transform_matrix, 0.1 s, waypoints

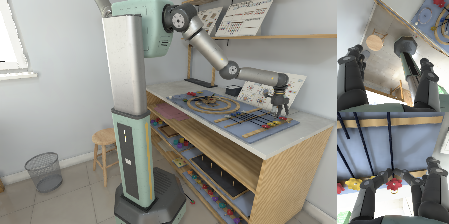R 440 -712 849, 11 -8 -99, 88 -45 13, 0, tips 0 -9 145, 23 80 144, 0 9 146, -23 80 144. L 410 329 1315, 0 0 -100, 0 -100 0, 126, tips 0 76 145, 23 -74 147, 0 -74 147, -23 -74 147. Base. Camera -782 -694 1308, 77 50 -38, 54 -84 -2
right matrix: 0.459 0.882 0.109 0.440 0.888 -0.452 -0.081 -0.712 -0.023 0.134 -0.991 0.849; gripper: 0.000; thumb: 0.000 -0.009 0.145; index: 0.023 0.080 0.144; middle: 0.000 0.009 0.146; ring: -0.023 0.080 0.144
left matrix: 1.000 0.001 -0.002 0.410 0.001 -1.000 0.001 0.329 -0.002 -0.001 -1.000 1.315; gripper: 0.126; thumb: 0.000 0.076 0.145; index: 0.023 -0.074 0.147; middle: 0.000 -0.074 0.147; ring: -0.023 -0.074 0.147
base: 0.000 0.000 0.000

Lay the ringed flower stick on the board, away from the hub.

right matrix: 0.444 0.889 0.110 0.441 0.896 -0.438 -0.079 -0.711 -0.022 0.133 -0.991 0.836; thumb: 0.000 -0.003 0.142; middle: 0.000 0.000 0.142
left matrix: 1.000 0.001 -0.001 0.410 0.001 -1.000 0.000 0.329 -0.001 0.000 -1.000 1.315
